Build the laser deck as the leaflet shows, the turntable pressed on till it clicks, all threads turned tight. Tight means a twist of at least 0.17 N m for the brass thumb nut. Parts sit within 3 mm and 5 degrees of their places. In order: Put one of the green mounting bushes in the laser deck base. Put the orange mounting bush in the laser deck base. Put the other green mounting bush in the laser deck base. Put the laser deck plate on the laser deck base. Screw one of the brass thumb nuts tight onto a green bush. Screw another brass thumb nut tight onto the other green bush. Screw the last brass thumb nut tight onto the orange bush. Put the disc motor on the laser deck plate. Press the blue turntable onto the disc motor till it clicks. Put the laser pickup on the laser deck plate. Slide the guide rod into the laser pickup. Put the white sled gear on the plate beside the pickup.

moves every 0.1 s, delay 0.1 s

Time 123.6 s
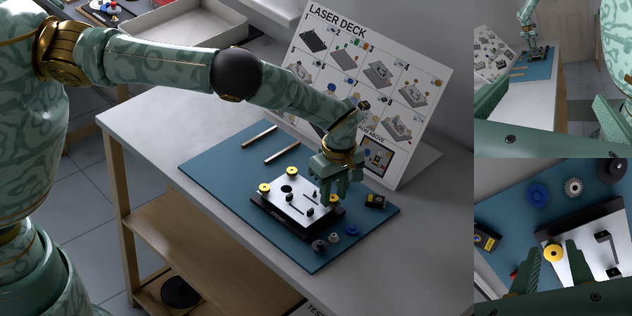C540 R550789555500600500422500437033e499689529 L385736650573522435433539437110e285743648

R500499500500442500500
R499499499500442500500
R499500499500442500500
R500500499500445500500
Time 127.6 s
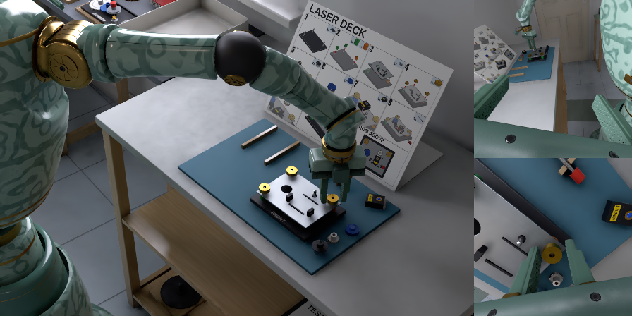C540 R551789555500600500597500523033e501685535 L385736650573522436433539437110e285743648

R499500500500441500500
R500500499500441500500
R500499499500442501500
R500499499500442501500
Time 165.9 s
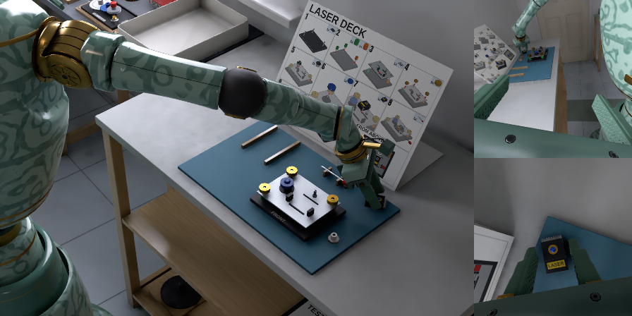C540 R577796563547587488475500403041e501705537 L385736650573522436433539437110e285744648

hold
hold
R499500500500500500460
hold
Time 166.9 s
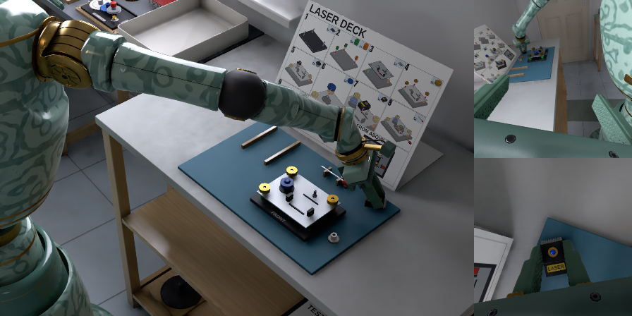C540 R577796563547587488475500403027e501706538 L385736650573522435433539437110e285744648

R493466498500495500500
R484467497500488500500
R469478494500477500500
R456489491500467500500e486448483
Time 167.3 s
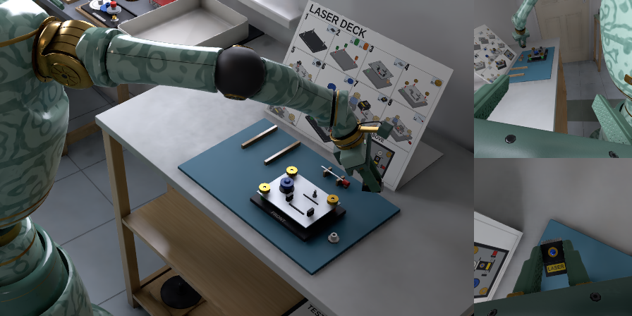C540 R573782562549587494489500401027e501691533 L385736650573522435433539437110e285744648

R447496490500463500500e482460477
R443500489500462501500e479474469
R443502489500462502500e477486464
R447504491500465502500
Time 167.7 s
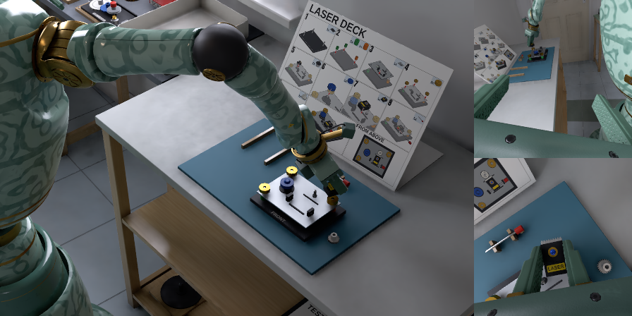C540 R547780557544587524549500413027e491672518 L385736650573522435433539437110e285744648

R463510494501476502500
R481515497501488501500
R493512499500495501500
R498505500
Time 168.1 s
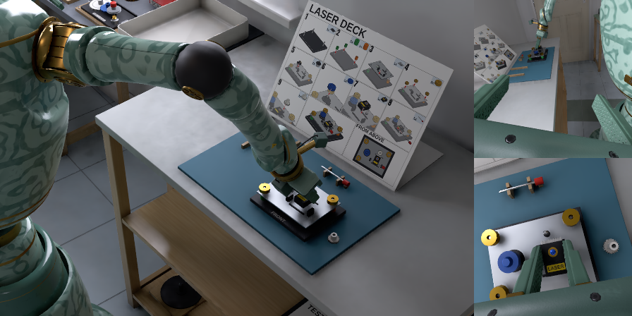C540 R537785555536587534567501426027e487675511 L385736650573522436433539437110e285744648

hold
hold
R500500499
hold
R500499500
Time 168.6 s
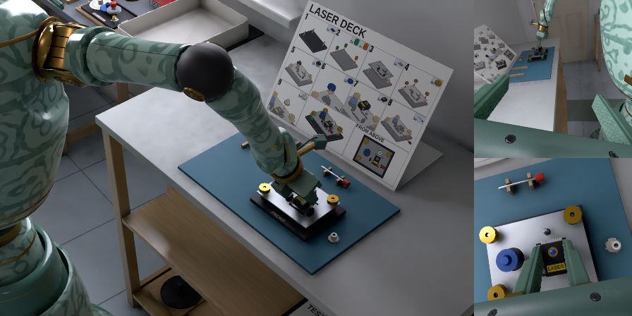C540 R536785555535587534568501427027e487675511 L385736650573522436433539437110e285744648

R499497502500499500500
R498497504
R498499503500499501500
hold
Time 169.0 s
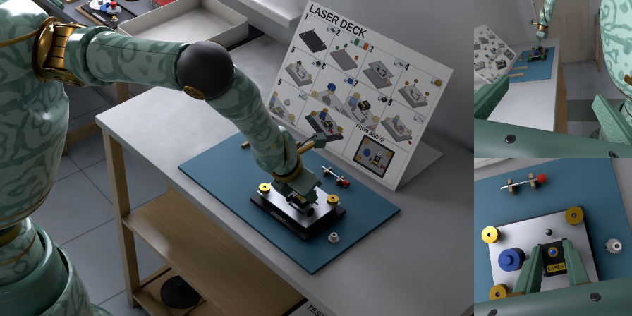C540 R536785556535587534569501427027e488675512 L385736650573522436433539437110e285744648

hold
R500500500
hold
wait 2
R499501500
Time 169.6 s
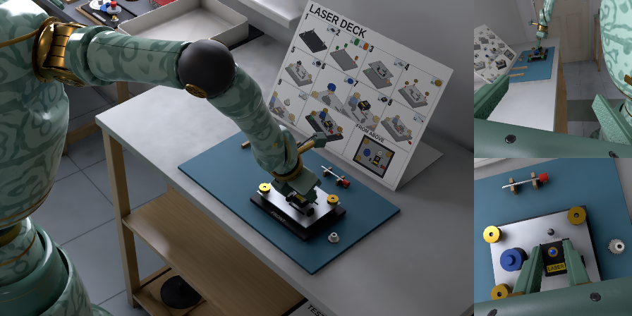C540 R536785556534587535569502428027e488675512 L385736650573522435433539437110e285744648

R499503500
R500504500499500500500
R500505499
R500505499
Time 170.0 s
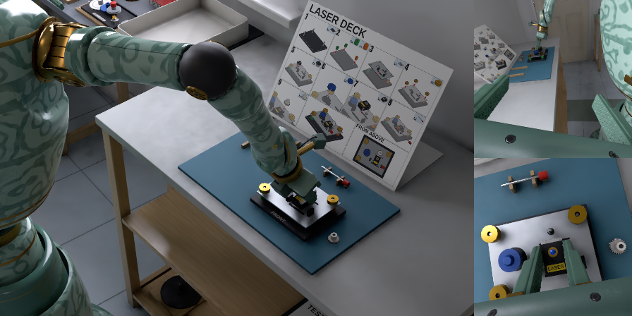C540 R536786556534588534569501428027e488676513 L385736650573522436433539437110e285744648

R500505500
hold
R500500500
hold
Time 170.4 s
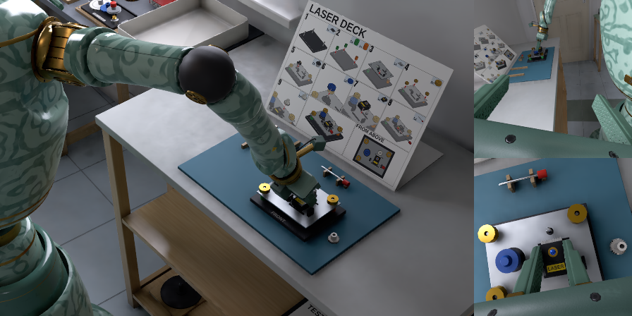C540 R536787556535587534569501427027e489677512 L384736650573522436433540437110e285744648

R500500500500500500500
hold
hold
hold
R499500499500500500510
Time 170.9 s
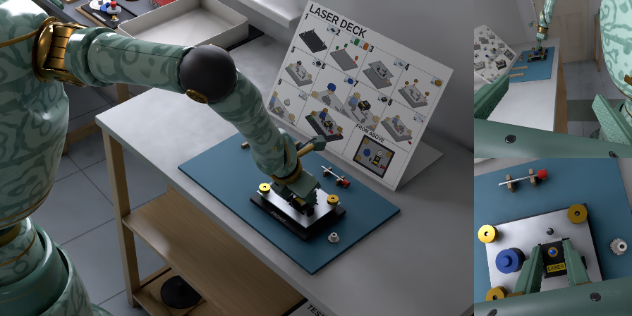C540 R536787556535588534569501427027e489677512 L385736650573522436433539437110e285744648

R499500499500500500508
hold
hold
hold
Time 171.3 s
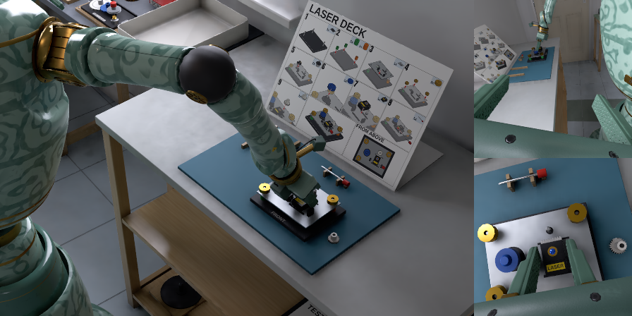C540 R536787556535588534569501427035e488677512 L385736650573522436433539437110e285744648

R498495499
R496489497500501500500
R499485499500509500500
R506484504500519501500
